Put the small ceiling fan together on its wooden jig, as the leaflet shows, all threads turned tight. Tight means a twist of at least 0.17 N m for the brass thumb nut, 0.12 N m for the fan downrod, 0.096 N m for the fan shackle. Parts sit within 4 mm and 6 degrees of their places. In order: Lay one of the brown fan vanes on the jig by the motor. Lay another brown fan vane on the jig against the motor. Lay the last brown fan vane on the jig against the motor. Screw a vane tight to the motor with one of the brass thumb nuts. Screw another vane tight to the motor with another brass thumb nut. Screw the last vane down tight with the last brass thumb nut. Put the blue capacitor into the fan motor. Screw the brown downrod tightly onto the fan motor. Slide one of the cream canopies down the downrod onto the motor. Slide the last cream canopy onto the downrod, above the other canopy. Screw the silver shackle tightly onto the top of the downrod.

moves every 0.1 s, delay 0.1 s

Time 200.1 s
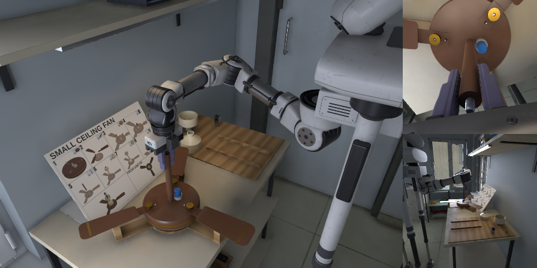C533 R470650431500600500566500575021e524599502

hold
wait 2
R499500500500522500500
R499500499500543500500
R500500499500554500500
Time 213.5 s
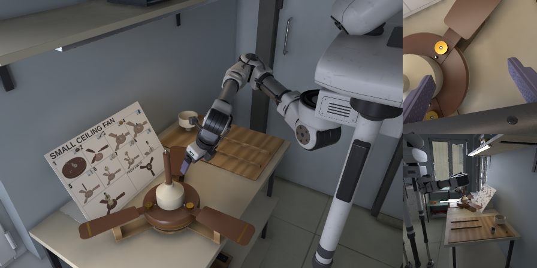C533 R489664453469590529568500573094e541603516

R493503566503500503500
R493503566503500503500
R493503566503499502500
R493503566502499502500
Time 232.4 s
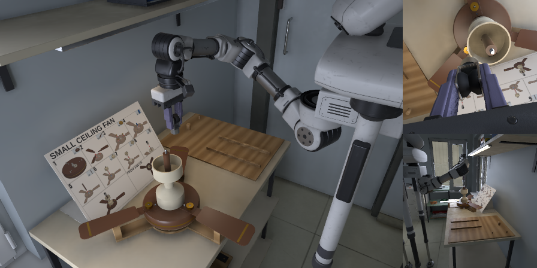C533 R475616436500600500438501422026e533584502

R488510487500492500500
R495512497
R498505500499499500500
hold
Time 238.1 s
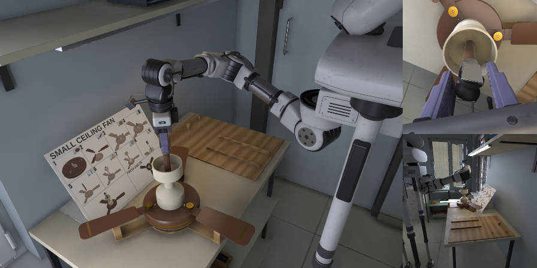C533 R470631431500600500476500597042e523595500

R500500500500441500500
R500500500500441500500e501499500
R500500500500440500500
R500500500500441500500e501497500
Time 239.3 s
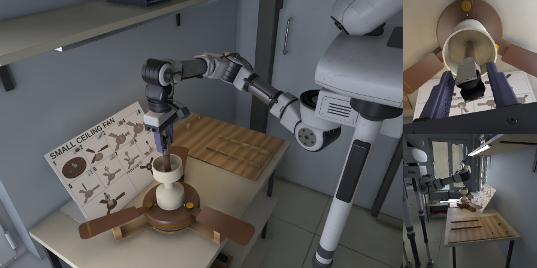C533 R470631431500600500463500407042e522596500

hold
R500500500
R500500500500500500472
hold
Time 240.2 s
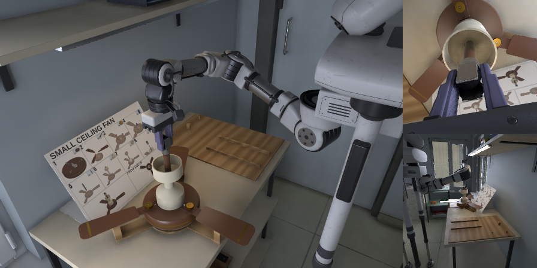C533 R470631431500600500431500428027e523594499

R500500500500559500500
R500500500500559500500e507486499
R500500500500559500500e504493500
R499500500500559500500e499503501
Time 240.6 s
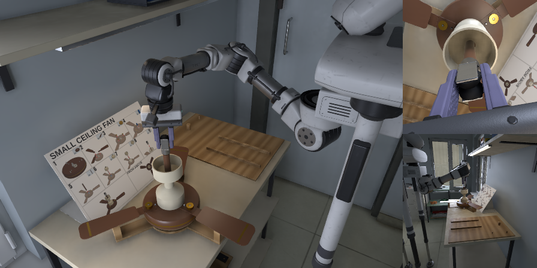C533 R470631431500600500400500505027e527587499

R499500500500559500500e500500500
R500500500500559501500e500501500
R500500500500559501500e502497500
R499500500500558500500e499501500
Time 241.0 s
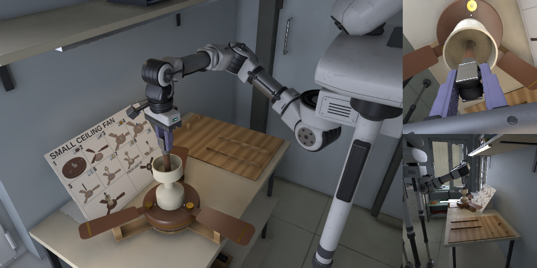C533 R470631431500600500438500578027e527587499

R499500500500558500500e501497500
R499500500500559501500e500501501
R499499500500559501500e501499500
R499499500500559501500e499503500
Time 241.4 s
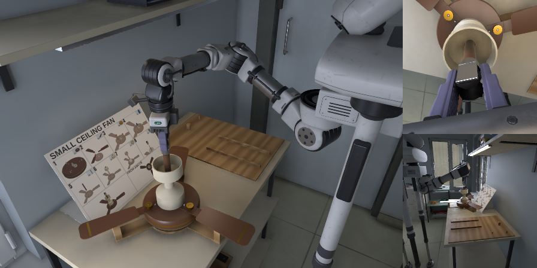C533 R470631431500600500518500598027e527587499

R499499500500559501500e501498500
R499499500500559501500e500500500
R499499501500559501500e502496500
R499499501500559500500e500500500
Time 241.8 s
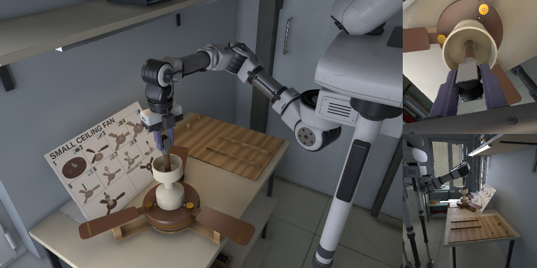C533 R470631431500600500586500551027e527587499

R499499500500559501500e503494499
R499499500500555501515
R499499501500535501500
R500499501500514501500
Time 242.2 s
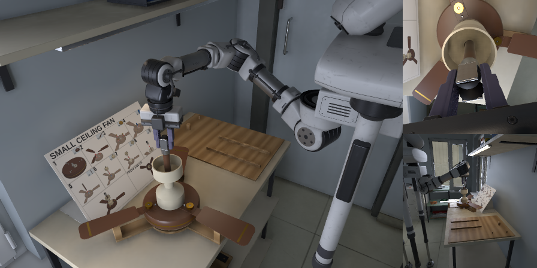C533 R470631431500600500597500474027e528584498

hold
hold
hold
hold
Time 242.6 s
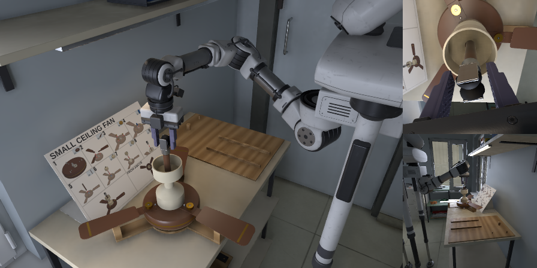C533 R470631431500600500595500469042e529583498

hold
R500500499500476499500
R500500499500452499500
R499501500500442500500e488524503
R499501501500441500500
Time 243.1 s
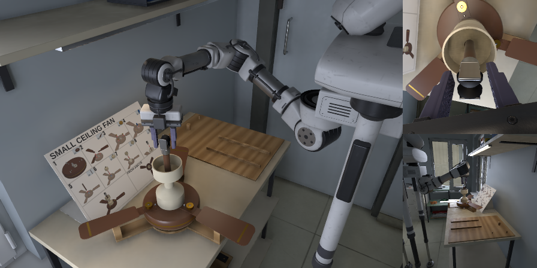C533 R470631431500600500600500502042e527586498

R500501500500441500500
R501500499500441500500
R500500500501441500500e497505500
R500500500501441500500
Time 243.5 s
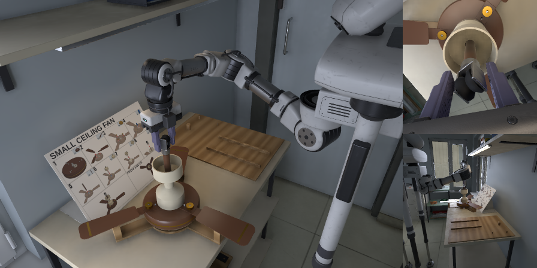C533 R469631431500600500564500577042e523595499

R500499500500441500500e501498500
R500500500500441500500e501500501
R500500501500441500500e501500501
R500500500500441500500e500500500
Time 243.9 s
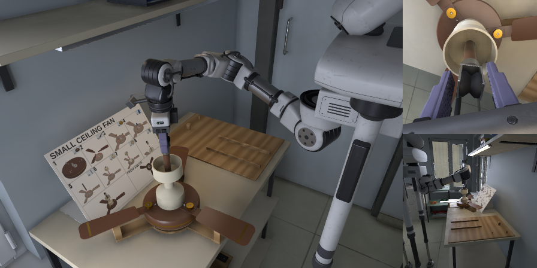C533 R469631431500600500484500599042e523595499

R500500500500441500500
R500500500500441500500e500499500
R500501500500441500500e501498500
R500500500500441500500e502496500
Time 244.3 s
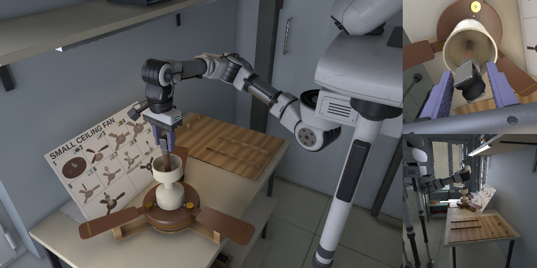C533 R469631431500600500415500552042e522596499

R500500500500441500500
R500500500500441500500e501498500
R500500500500441499500e500499500
R500499500500441500500e500498499
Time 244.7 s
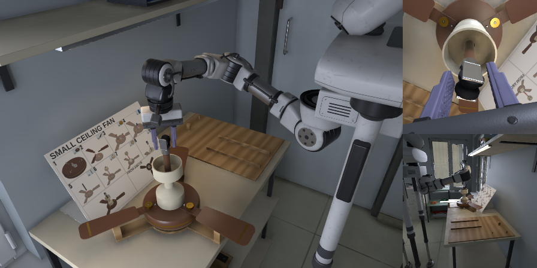C533 R469631431500600500405500470042e523596500

R500500500500441500500e500501500
R500501500500445500460
R500500500500465500460
R500500500500486500460
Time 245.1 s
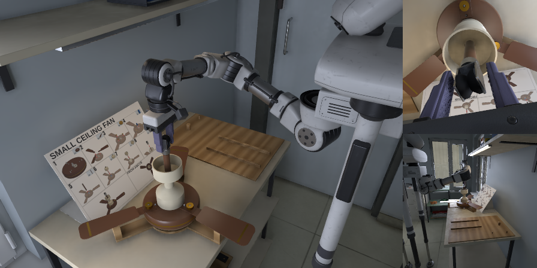C533 R469631431500600500458500409042e522596499

hold
hold
R500500500500501500470
hold
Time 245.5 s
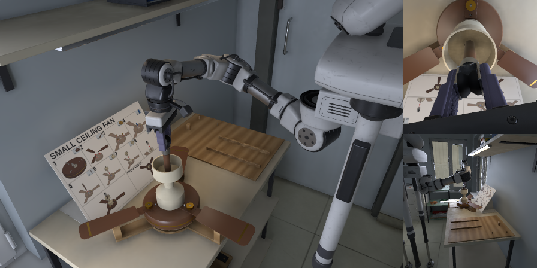C533 R469631431500600500470500405027e522597499

R500500500500500500500
hold
hold
R500500500500524500500
R500500500500548500500
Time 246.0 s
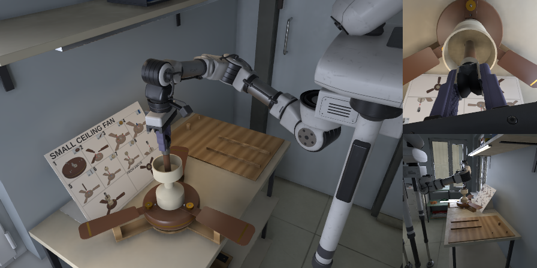C533 R469631431500600500467500406026e522597499

R500500500500558500500
R500500500500558500500
R500500500500559500500
R500500500500559500500e506486498
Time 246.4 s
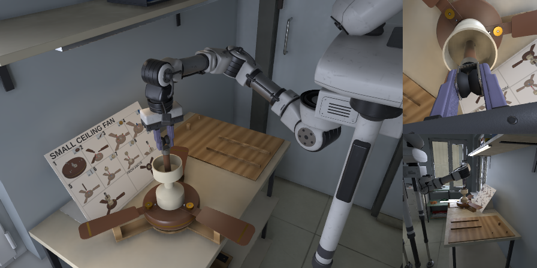C533 R470631431500600500408500461026e525591499

R500500500500559500500e503492499
R499500500500559500500e499501500
R499499500500559501500e501499500
R499499500500559501500e499502500
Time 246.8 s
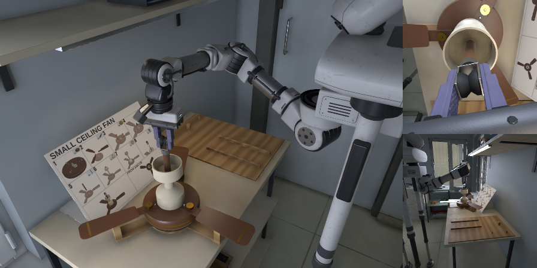C533 R470631431501600500410500544026e526587499

R499499500500559501500e501497499
R499499500500559501500e500500500
R499499500500560501500e501497499
R499499500500559501500e500500500
